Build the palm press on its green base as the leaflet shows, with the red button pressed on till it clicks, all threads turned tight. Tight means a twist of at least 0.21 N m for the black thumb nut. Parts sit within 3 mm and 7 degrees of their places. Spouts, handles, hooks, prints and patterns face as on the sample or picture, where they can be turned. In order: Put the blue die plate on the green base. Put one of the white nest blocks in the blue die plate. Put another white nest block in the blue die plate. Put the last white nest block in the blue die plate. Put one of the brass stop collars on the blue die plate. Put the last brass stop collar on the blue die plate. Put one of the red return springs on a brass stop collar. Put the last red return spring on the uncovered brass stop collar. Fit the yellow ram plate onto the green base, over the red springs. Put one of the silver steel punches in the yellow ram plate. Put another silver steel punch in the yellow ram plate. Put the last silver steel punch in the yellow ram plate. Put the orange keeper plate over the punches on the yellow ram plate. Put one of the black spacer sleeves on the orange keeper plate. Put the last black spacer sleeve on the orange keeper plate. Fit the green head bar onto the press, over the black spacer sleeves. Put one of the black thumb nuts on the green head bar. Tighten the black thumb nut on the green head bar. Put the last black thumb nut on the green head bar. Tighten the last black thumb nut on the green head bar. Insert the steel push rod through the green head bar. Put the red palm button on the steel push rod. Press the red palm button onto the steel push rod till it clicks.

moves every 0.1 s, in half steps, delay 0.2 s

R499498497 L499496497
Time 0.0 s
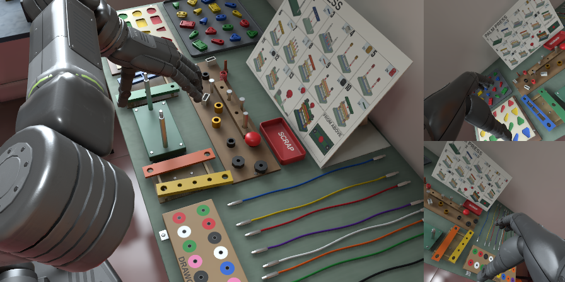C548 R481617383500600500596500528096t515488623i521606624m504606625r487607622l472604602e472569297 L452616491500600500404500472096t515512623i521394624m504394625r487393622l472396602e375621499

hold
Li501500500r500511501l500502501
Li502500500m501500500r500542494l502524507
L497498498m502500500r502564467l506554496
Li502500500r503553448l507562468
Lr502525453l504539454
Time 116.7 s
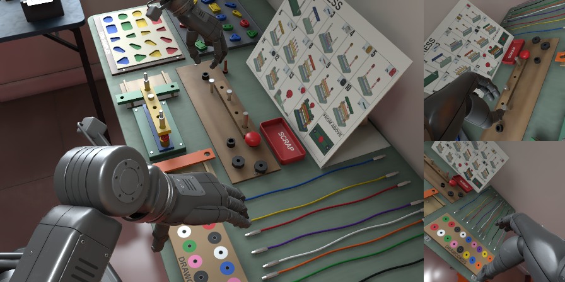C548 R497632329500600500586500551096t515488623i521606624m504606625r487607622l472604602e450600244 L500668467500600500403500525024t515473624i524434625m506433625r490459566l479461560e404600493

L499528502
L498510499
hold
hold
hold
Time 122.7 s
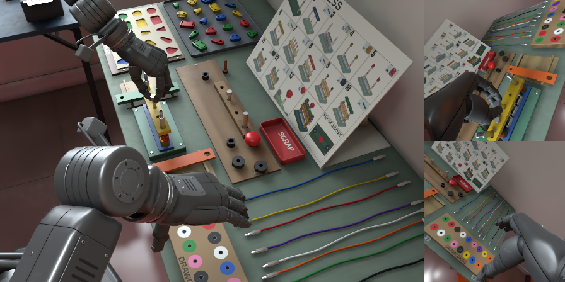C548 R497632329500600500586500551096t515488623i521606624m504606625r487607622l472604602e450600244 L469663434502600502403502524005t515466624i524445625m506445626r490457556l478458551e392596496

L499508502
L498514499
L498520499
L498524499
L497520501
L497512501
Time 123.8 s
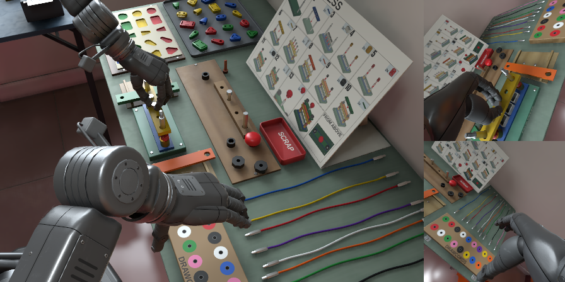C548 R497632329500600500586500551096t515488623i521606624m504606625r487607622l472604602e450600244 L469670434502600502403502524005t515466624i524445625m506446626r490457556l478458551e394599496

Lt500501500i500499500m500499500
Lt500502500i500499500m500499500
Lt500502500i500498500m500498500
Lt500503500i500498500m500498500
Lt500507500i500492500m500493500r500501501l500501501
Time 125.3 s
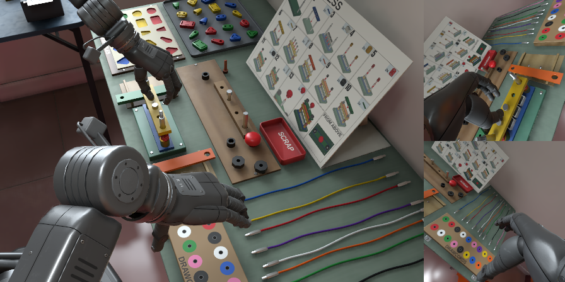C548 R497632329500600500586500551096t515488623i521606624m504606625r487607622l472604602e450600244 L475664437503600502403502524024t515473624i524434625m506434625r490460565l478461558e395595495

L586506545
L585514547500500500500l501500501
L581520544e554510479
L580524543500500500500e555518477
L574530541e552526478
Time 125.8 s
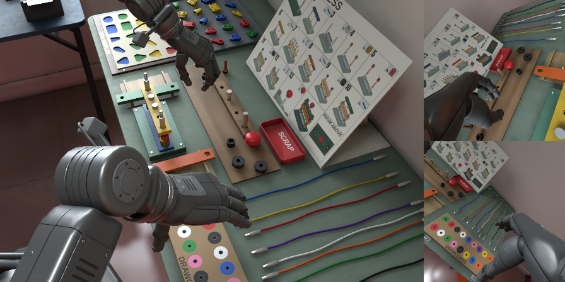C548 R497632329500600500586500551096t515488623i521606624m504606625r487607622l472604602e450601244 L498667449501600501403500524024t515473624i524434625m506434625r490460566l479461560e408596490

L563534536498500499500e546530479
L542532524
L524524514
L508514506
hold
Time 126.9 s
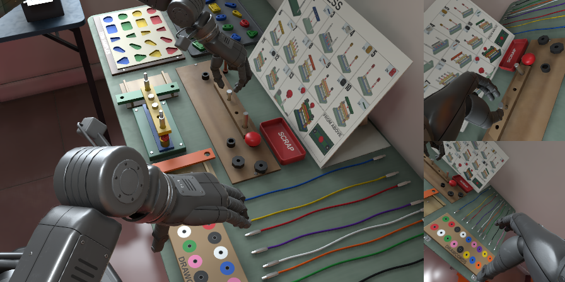C548 R497632329500600500586500551096t515488623i521606624m504606625r487607622l472604602e450600244 L513676457501600500403501524024t515473624i524434625m506434625r490460566l479461560e418603485

L498520499
L497510501
L497502501502500501500
hold
hold
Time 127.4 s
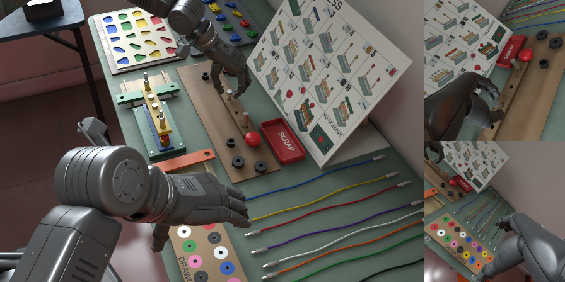C548 R497632329500600500586500551096t515488623i521606624m504606625r487607622l472604602e450600244 L512681457500600500403500524024t515473624i524434625m506434625r490460566l479461560e419605485

Lt500498500i500503500m500502500
Lt500496500i500505500m500504500
Lt500496500i500505500m500504500
Lt500496500i500505500m500504500
Lt500496500i500505500m500504500
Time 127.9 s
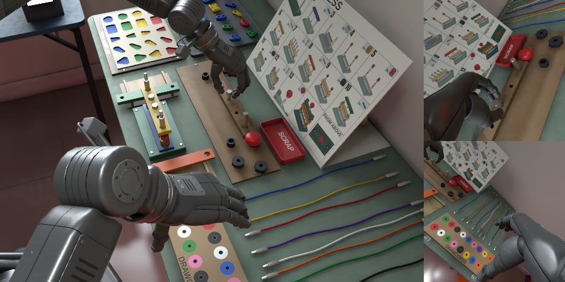C548 R497632329500600500586500551096t515488623i521606624m504606625r487607622l472604602e450600244 L512681457500600501403500524017t515470624i524438625m506437625r490460566l479461560e419605485

Li500505500m500504500
Lt500496500i500505500m500504500
Lt500496500i500506500m500504500
Lt499500500i500503500m500499500
Lt500495499i499503499m500502499l500500499
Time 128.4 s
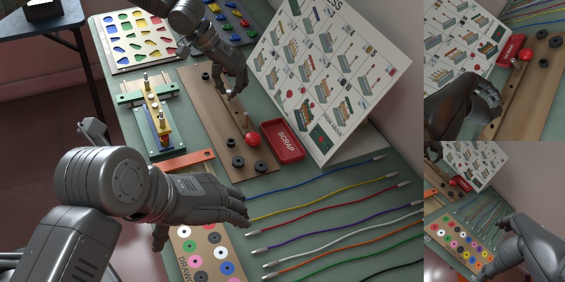C548 R497632329500600500586500551096t515488623i521606624m504606625r487607622l472604602e450600244 L513681457500600501403500524008t515466625i524444626m506442625r490460566l479461560e419605485

Lt501489496i498504497m500504497r500500497l500500497
Lt502487496m500506498
L498496499t502491497m500504498r500500497
L498480499r500500497l501499498
L497464498m499505498l501499498
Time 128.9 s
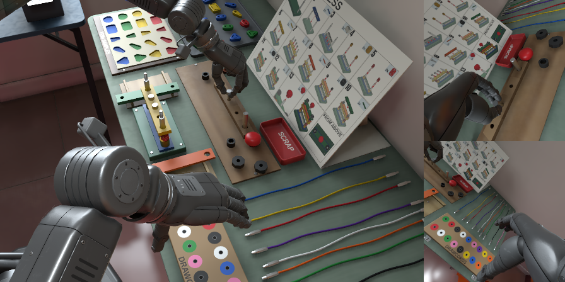C548 R497632329500600500586500551096t515488623i521606624m504606625r487607622l472604602e450600244 L512681457500600501403500524006t515464624i523444625m507442625r490460563l479461557e419605485

L485454490r500500497l501499498
L470450479t501491497r500500497l500500498e477462508
L447450464i499505498l500500498
L429452448t501490497i499506498r500499497l500500498
L419456441t501489496l500499498
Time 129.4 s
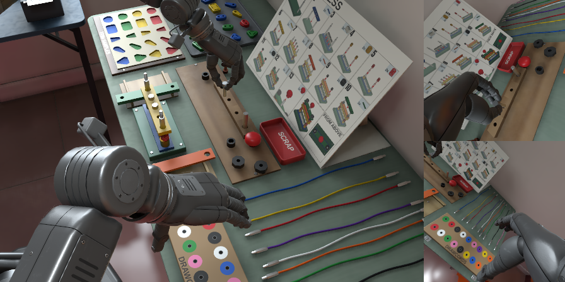C548 R497632329500600500586500551096t515488623i521606624m504606625r487607622l472604602e450600244 L506670452500600501403500524006t516464624i523444625m506442625r490460559l479460554e414598487

L417462437t501488496m500506497
L415468436i499507498r500499499l500499499e464478509
L415472436497500501500l500499499e468480507
L417478437r499499499e475486505
L423486442e483490503
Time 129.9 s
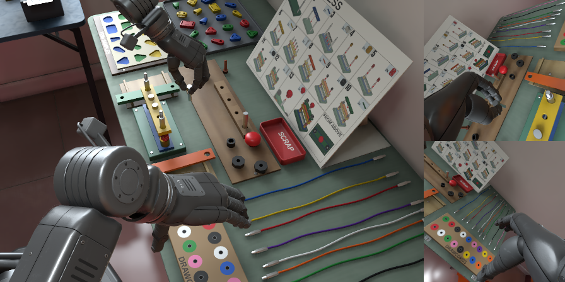C548 R497632329500600500586500551096t515488623i521606624m504606625r487607622l472604602e450600244 L484660435501600500403501524005t516464624i524446625m506442625r490458557l478458552e402591491

L442502457
L464510475
L484508489
hold
L498498499
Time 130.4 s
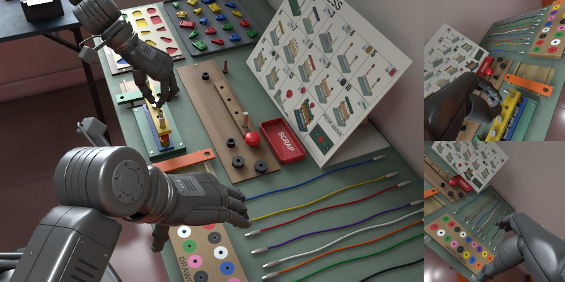C548 R497632329500600500586500551096t515488623i521606624m504606625r487607622l472604602e450600244 L471661426500600500403500524004t516464624i524446625m506442625r490458556l478458551e400591492

hold
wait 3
L497500501
L497502501
L497506501
L498506499t500488496m500507497r500499499
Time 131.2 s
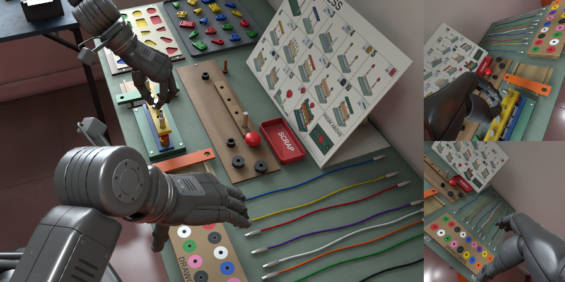C548 R497632329500600500586500551096t515488623i521606624m504606625r487607622l472604602e450600244 L471661426500600500403500524004t516464624i524446625m506442625r490458556l478458551e400591492

L500508500
L500508500
L497504501
hold
hold
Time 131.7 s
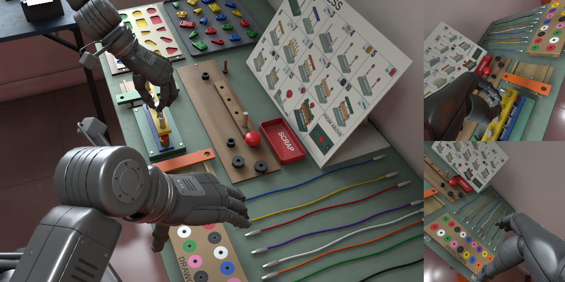C548 R497632329500600500586500551096t515488623i521606624m504606625r487607622l472604602e450600244 L471663425500600500403500524004t515464624i524446625m506442625r490457556l478458551e401592492

hold
L498502499
L498508499501500498500
L497514501
L497520501
L497524501
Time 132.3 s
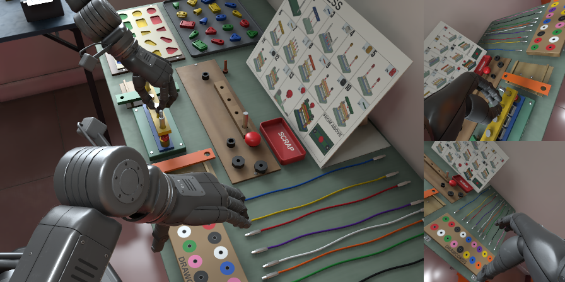C548 R497632329500600500586500551096t515488623i521606624m504606625r487607622l472604602e450600244 L471665425501600500403501524004t515464624i524446625m506442625r490457556l478458551e402593492

L499522502
L497512501
L498502499
hold
hold
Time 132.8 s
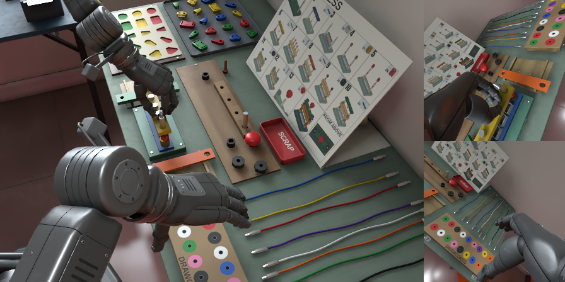C548 R497632329500600500586500551096t515488623i521606624m504606625r487607622l472604602e450600244 L471670426501600500403501524004t515464624i524446625m506442625r490457556l478458551e403596492

Lt500491498i499504499m500505498
Lt500497499i500501499m500502499
Lt500501500i500499500m500499500
Li500498500m500499500
Lt500502500i500498500m500498500
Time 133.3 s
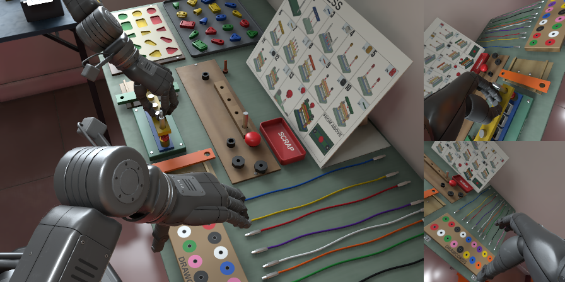C548 R497632329500600500586500551096t515488623i521606624m504606625r487607622l472604602e450600244 L471670425501600500403501524006t515465624i524445625m506441625r490457556l478458551e403596492

Lt500502500i500497500m500498500
Lt500506500i500492500m500494500r500501501l500501501
Lt500513500i501483500m500489500r500501502l500500503
Lt500514500i501478499m500487500r500500505l500501504
Lt500509500i499480499r500501504l501502506
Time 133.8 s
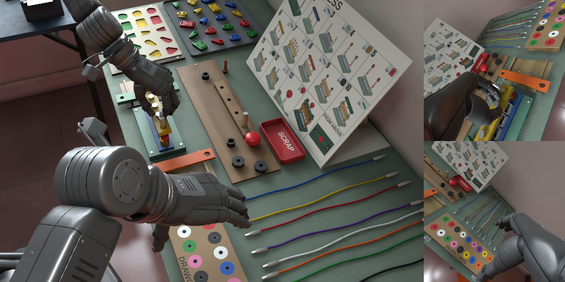C548 R497632329500600500586500551096t515488623i521606624m504606625r487607622l472604602e450600244 L471670425501600500403501524020t515471624i524437625m506435625r490458557l478459552e403596492

Li498492500m500496500r500501507
Li499502501l500501502
L497496501i500506501r500501504l500500502
L499482502r500500502
Re500502500 L499464502i500503500e492476497
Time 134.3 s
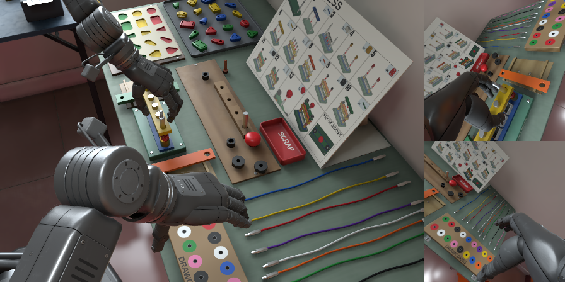C548 R497632329500600500586500551096t515488623i521606624m504606625r487607622l472604602e450600244 L471670425501600500403501524040t515480624i524424625m506426625r490460565l478460558e403596492

L500446500500504500500r500500501e486464495
L501438496500510500500
L506440492500520500500l501501501
L510446485500530500500
L519456476500536500500
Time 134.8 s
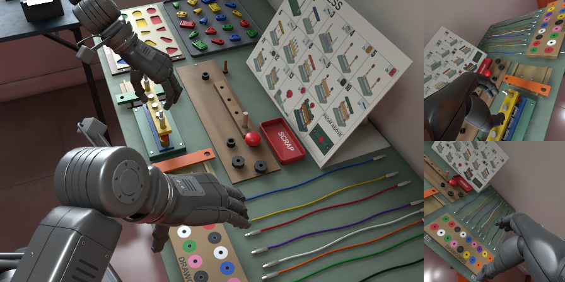C548 R497632329500600500586500551096t515488623i521606624m504606625r487607622l472604602e450601244 L472657425501600500405501532039t515480624i524426625m506426625r490460566l478461559e399589491

L524466468500538500500
L529482462500536500500
L530498460500536500500e549502478
L529514462500538500500e551512479
L527524465498538499500e549524483
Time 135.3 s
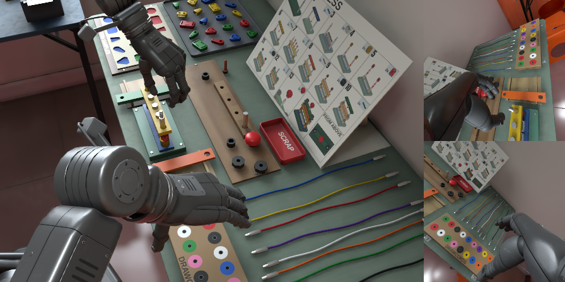C548 R497632329500600500586500551096t515488623i521606624m504606625r487607622l472604602e450601244 L479650416500600500421500561039t515480624i524426625m506426625r490460566l479461560e407586487

L523536470500538500500
L520538475500538500500
L515546479500538500500
L510548485498536499500
L507552490498532499500
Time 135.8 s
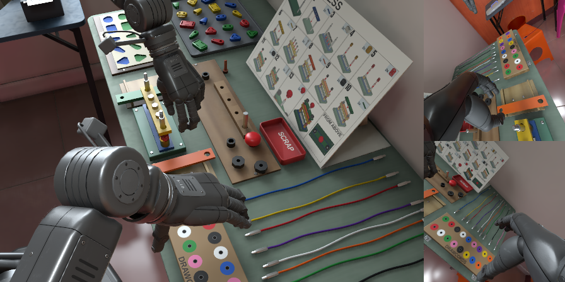C548 R497632329500600500586500551096t515488623i521606624m504606625r487607622l472604602e450600244 L485660408499600500447500585039t515480624i524426625m506426625r490460566l479461560e420596482

L503554495501526498500e521540490
L501564498501516498500e520538489
L500572500e512538494
L497562501e508532496
L496542502e505522496
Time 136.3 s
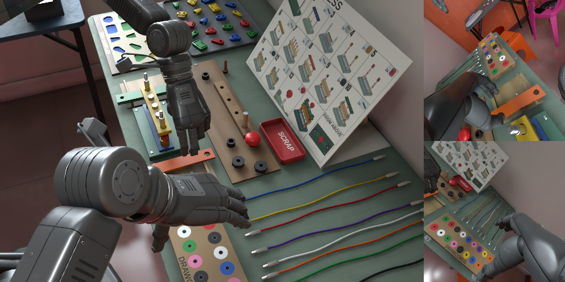C548 R497632329500600500586500551096t515488623i521606624m504606625r487607622l472604602e450600244 L487677406500600500465500594039t515480624i524426625m506426625r490460566l479461560e426608480

L497522501
hold
hold
hold
hold
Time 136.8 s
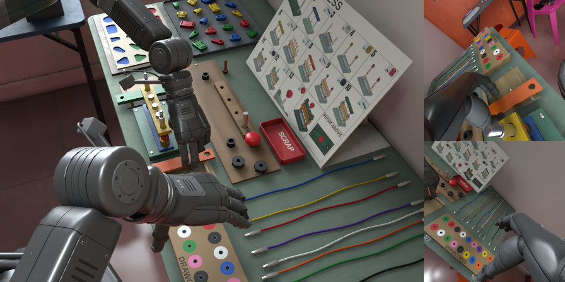C548 R497632329500600500586500551096t515488623i521606624m504606625r487607622l472604602e450600244 L487683406500600500465500594039t515480624i524426625m506426625r490460566l479461560e427611479

hold
L499506502
L498516503
L498520503
L499518502
L499510502500502500500
hold
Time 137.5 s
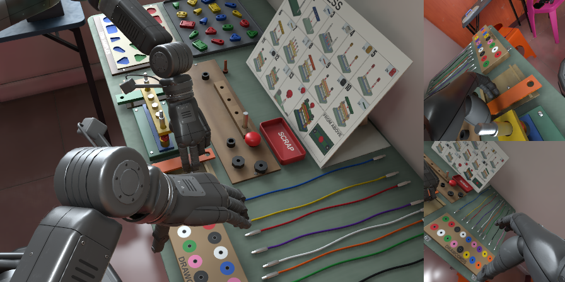C548 R497632329500600500586500551096t515488623i521606624m504606625r487607622l472604602e450600244 L487687406500600500465500594039t515480624i524426625m506426625r490460566l479461560e427613479

hold
L497498501
Lt500498500i500502500m500502500
Lt500496500i500504500m500505500
Li500504500
Lt500496500i500504500m500505500
Lt500497500i500504500m500505500
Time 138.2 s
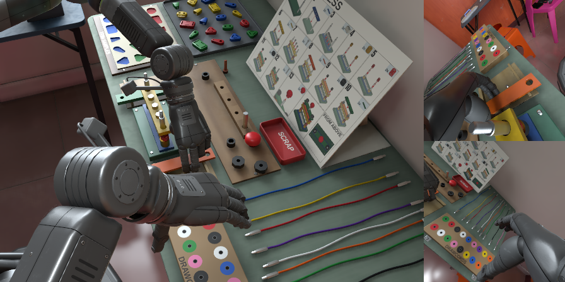C548 R497632329500600500586500551096t515488623i521606624m504606625r487607622l472604602e450600244 L487688406500600500466500594032t515477624i524430625m506430625r490460566l479461560e427614479

Lt500497500i500504500m500505500
Lt500500501i500504500m500502500
Lt500496499i500501499m500502499
Lt501485496i499505498m500506497r500500498l500499498
Lt503474492i499510497m500511496r500500497l501500497
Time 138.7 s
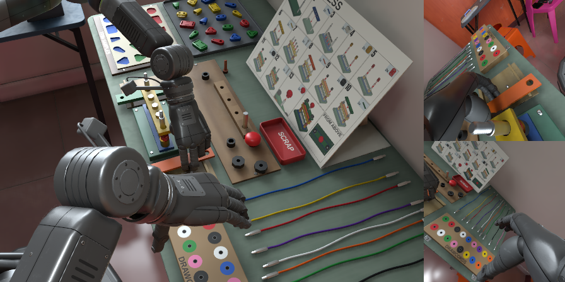C548 R497632329500600500586500551096t515488623i521606624m504606625r487607622l472604602e450600244 L487688406500600500466500594028t515477625i524434625m506434625r490460566l479461560e427614479

L497494501t503472491i498513497m500513495
L497480501m499514494r500500497l501500497
L500462500i498514496m499515494r500500497
L500434500l500500498e495464504
L497414501m500514495r500500497l500500498e492452504
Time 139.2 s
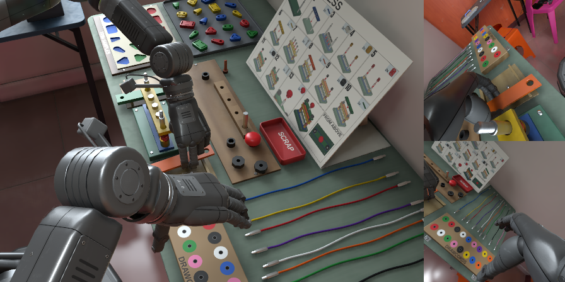C548 R497632329500600500586500551096t515488623i521606624m504606625r487607622l472604602e450600244 L487684406500600500466500594024t515474624i523434625m506435625r490460562l479461556e426612480

L497414501500498500500
L496424502500494500500r500499497l500499498
L495442504500484500500
L494452508500474500500
L492460512500466500500r500499498l500499498e478456507
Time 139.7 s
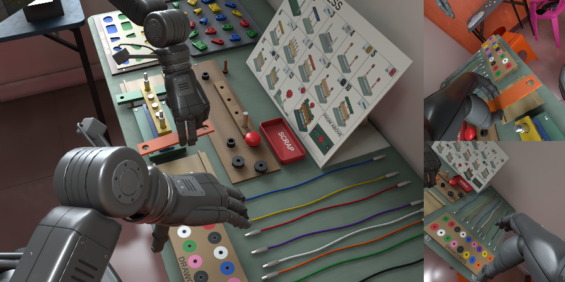C548 R497632329500600500586500551096t515488623i521606624m504606625r487607622l472604602e450600244 L487664407500600500460500592024t515474624i523434625m507435625r490460558l479460553e423601481

L490464515500462500500e473450508
L487470518500464500500e470452508
L485472519500464500500r499499499l500499499e472460505
L484472520500462500500e468462507
L483476525499462502500e469466506
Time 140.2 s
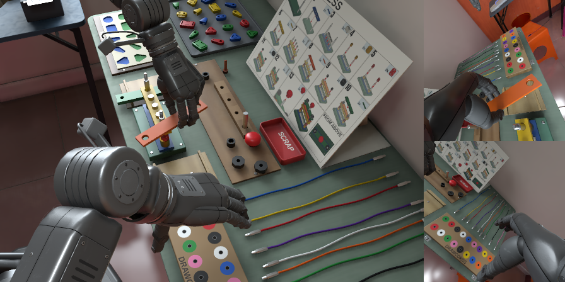C548 R497632329500600500586500551096t515488623i521606624m504606625r487607622l472604602e450600244 L484655411500600501432500574024t515474624i523434625m507435625r490459556l478459551e416589484

L482480526499462502500
L482482526500462500500
L481486528500462500500
L479486530500462500500
L478490528500462500500
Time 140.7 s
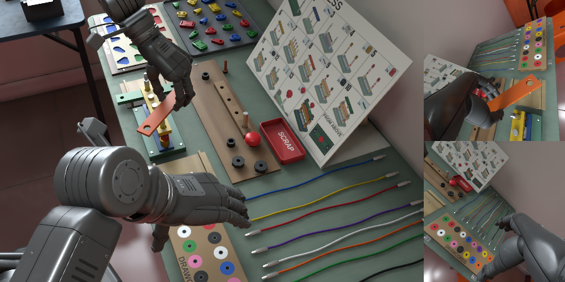C548 R497632329500600500586500551096t515488623i521606624m504606625r487607622l472604602e450600244 L480651418500600500411500545024t515474624i523434625m507435625r490458556l478458551e407582486

L478492528500462500500
L478494531502462501500
L478496531502464501500e482494505
L479498530500464500500e483492503
L479500530500462500500e485492504
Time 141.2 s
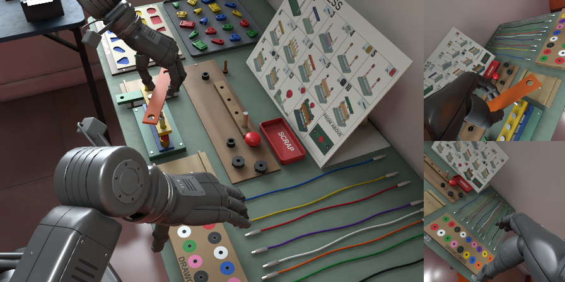C548 R497632329500600500586500551096t515488623i521606624m504606625r487607622l472604602e450601244 L474649426500600500401500512024t515474624i523434625m507435625r490458556l478458551e401580488

L478502528500462500500
L478506528500464500500
L479510530500464500500
L481514528500466500500
L484516520500476500500e504526508
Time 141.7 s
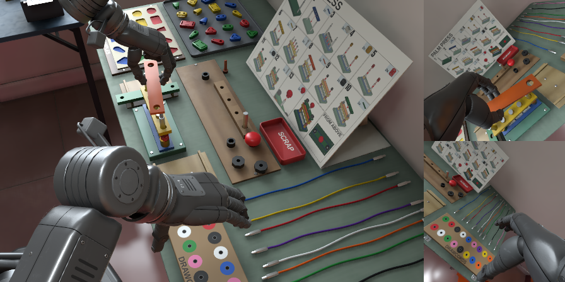C548 R497632329500600500586500551096t515488623i521606624m504606625r487607622l472604602e450601244 L469651434500600500403500477024t515474624i523434625m507435625r490458556l478458551e398580489

L488518514502488501500
L494512508
L496504502500498500500
hold
hold
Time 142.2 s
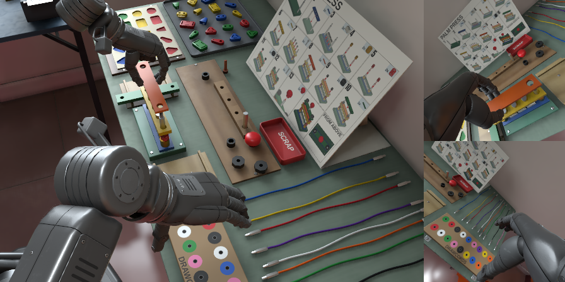C548 R497632329500600500586500551096t515488623i521606624m504606625r487607622l472604602e450600244 L467655437500600500406500465024t515474624i523434625m507435625r490458556l478458551e398584490

hold
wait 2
L499500502498502499500
L499504502496504495500
L499506502496502495500
L499506502496502495500
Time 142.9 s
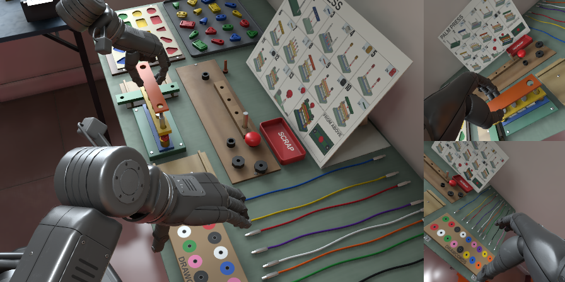C548 R497632329500600500586500551096t515488623i521606624m504606625r487607622l472604602e450600244 L467655437502600499406501467024t515474624i523434625m507435625r490458556l478458551e397586491

hold
hold
L498502499
L498508499
L497510501
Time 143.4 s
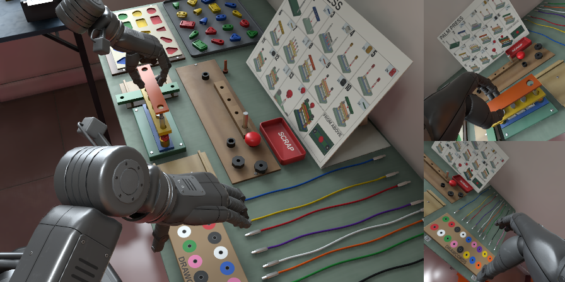C548 R497632329500600500586500551096t515488623i521606624m504606625r487607622l472604602e450600244 L468657438504600497406503467024t515474624i523434625m507435625r490458556l478458551e396587492

L497508501
L497504501
hold
hold
L497502501
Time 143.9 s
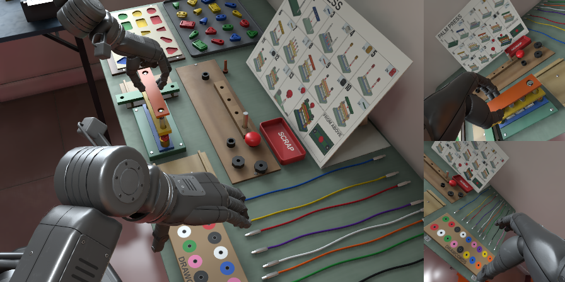C548 R497632329500600500586500551096t515488623i521606624m504606625r487607622l472604602e450600244 L468659438504600497406503467024t515474624i523434625m507435625r490458556l478458551e397588492

L497506501497500501500
L498510499
L500512500
L498514499
L497514501
L497508501
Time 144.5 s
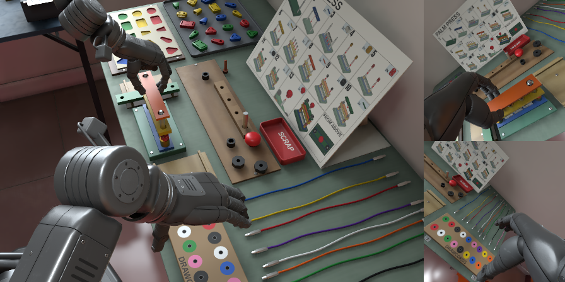C548 R497632329500600500586500551096t515488623i521606624m504606625r487607622l472604602e450600244 L468662438503600496405502467024t515474624i523434625m507435625r490458556l478458551e398590493

hold
Lt502473490i499512496r500499500
hold
hold
L498506499
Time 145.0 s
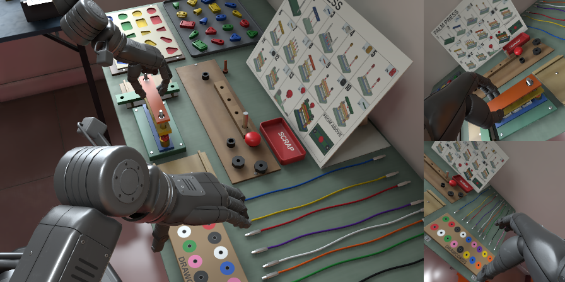C548 R497632329500600500586500551096t515488623i521606624m504606625r487607622l472604602e450600244 L467664438503600496406502467024t515474624i524434625m507435625r490458556l478458551e398591493

L498516499
L497518501
L497516501
hold
hold
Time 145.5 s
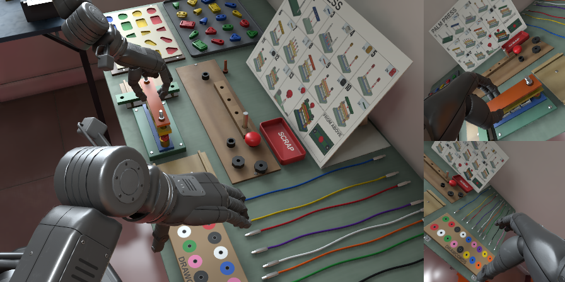C548 R497632329500600500586500551096t515488623i521606624m504606625r487607622l472604602e450600244 L467667438503600496406502467024t515473624i524434625m507434625r490457556l478458551e399593493

L498498499
hold
Lt502480494i499509498m499511496
L499498502t501493499i500503500m499504499
Lt500501500i500499500m500499500
Lt500501500i500499500
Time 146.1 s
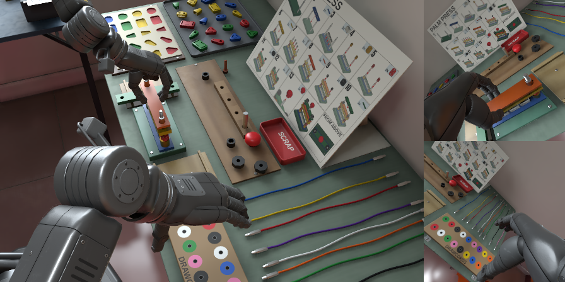C548 R497632329500600500586500551096t515488623i521606624m504606625r487607622l472604602e450600244 L467668437503600496406502467024t515474624i524434625m507434626r490457556l478458551e400594493

Lt500501500i500498500m501498500
Lt500502500i500498500m500498500
Lt500504500i500496500m500496500
Li500497500
Lt500502500m500497500r500502502l500501501
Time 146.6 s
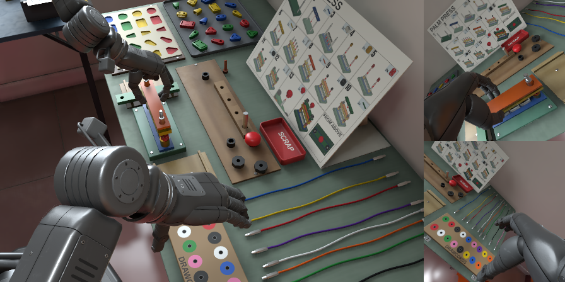C548 R497632329500600500586500551096t515488623i521606624m504606625r487607622l472604602e450600244 L468668438503600496406502467032t515477624i525430626m507431626r490457556l478458551e399594493

Li499500500r500501504l501502505
L498496499t500499500i499500500r500503505l500502504
L498482499r500501506l501501506
L501464503
L509452518r500499503l501500504
